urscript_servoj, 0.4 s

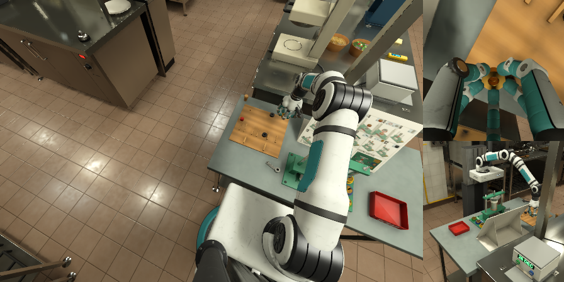R joints -6 62 65 0 52 -62, 735 67 89, 0 0 -100, 38 93 0, 28, tips 0 -22 147, 21 -7 147, 13 18 147, -13 18 147, -21 -7 147. Torso joints 722. Base. Camera 4 214 890, 43 19 -88, 41 -91 0
servoj([-0.0977, 1.0871, 1.1427, -0.0013, 0.9044, -1.0830])
rq_move(210)
set_thumb([0.000, -0.022, 0.147])
set_index([0.021, -0.007, 0.147])
set_middle([0.013, 0.018, 0.147])
set_ring([-0.013, 0.018, 0.147])
set_little([-0.021, -0.007, 0.147])
set_torso([0.722])
set_base([0.000, 0.000, 0.0000])

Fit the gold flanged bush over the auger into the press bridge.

servoj([-0.0354, 0.8250, 1.4443, 0.0036, 0.8736, -1.0428])
rq_move(234)
set_thumb([0.000, -0.013, 0.143])
set_index([0.007, -0.002, 0.140])
set_middle([0.005, 0.006, 0.140])
set_ring([-0.005, 0.007, 0.141])
set_little([-0.009, -0.003, 0.140])
